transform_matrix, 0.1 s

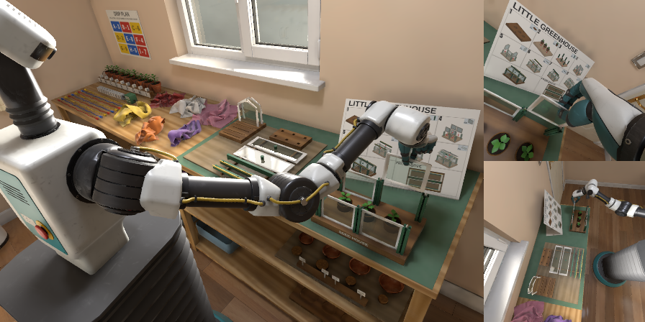R 606 -595 997, 13 -3 -99, 97 -20 13, 0, tips 15 39 124, 23 52 125, 6 52 125, -10 43 56, -22 42 51. Base. Camera -212 -610 1555, 66 48 -58, 51 -85 -13
matrix: 0.199 0.971 0.129 0.606 0.980 -0.197 -0.029 -0.595 -0.003 0.132 -0.991 0.997; gripper: 0.000; thumb: 0.015 0.039 0.124; index: 0.023 0.052 0.125; middle: 0.006 0.052 0.125; ring: -0.010 0.043 0.056; little: -0.022 0.042 0.051
base: 0.000 0.000 0.000

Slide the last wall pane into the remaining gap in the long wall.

matrix: 0.200 0.971 0.129 0.606 0.980 -0.198 -0.029 -0.596 -0.003 0.132 -0.991 0.992; thumb: 0.017 0.052 0.119; index: 0.022 0.046 0.123; middle: 0.005 0.049 0.123; ring: -0.011 0.042 0.057; little: -0.021 0.041 0.052
